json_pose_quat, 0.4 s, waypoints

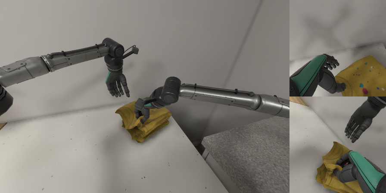R 525 -4 924, -2 7 -100, 81 59 2, 3, tips 16 42 123, 21 60 125, 3 59 125, -13 55 122, -28 57 109. L 642 81 992, -20 -31 -93, -75 -56 35, 59, tips 15 -10 125, 21 -84 126, 4 -84 126, -12 -85 122, -27 -87 109. Base. Head -2 22. Camera 173 -3 1270, 85 -3 -53, -3 -100 1
{"right": {"position": [0.525, -0.004, 0.924], "rotation": [0.026, -0.451, -0.892, -0.026], "gripper": 0.003, "thumb": [0.016, 0.042, 0.123], "index": [0.021, 0.060, 0.125], "middle": [0.003, 0.059, 0.125], "ring": [-0.013, 0.055, 0.122], "little": [-0.028, 0.057, 0.109]}, "left": {"position": [0.642, 0.081, 0.992], "rotation": [0.186, 0.884, -0.429, -0.023], "gripper": 0.059, "thumb": [0.015, -0.010, 0.125], "index": [0.021, -0.084, 0.126], "middle": [0.004, -0.084, 0.126], "ring": [-0.012, -0.085, 0.122], "little": [-0.027, -0.087, 0.109]}, "base": [0.000, 0.000, 0.000], "head": [-0.034, 0.385]}

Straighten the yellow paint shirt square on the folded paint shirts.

{"right": {"position": [0.525, -0.005, 0.930], "rotation": [-0.002, -0.447, -0.891, -0.082], "gripper": 0.000, "thumb": [0.017, 0.055, 0.117], "index": [0.020, 0.049, 0.121], "middle": [0.004, 0.055, 0.123], "ring": [-0.013, 0.054, 0.122], "little": [-0.027, 0.057, 0.109]}, "left": {"position": [0.641, 0.081, 0.992], "rotation": [0.185, 0.884, -0.428, -0.022], "index": [0.021, -0.084, 0.125]}}
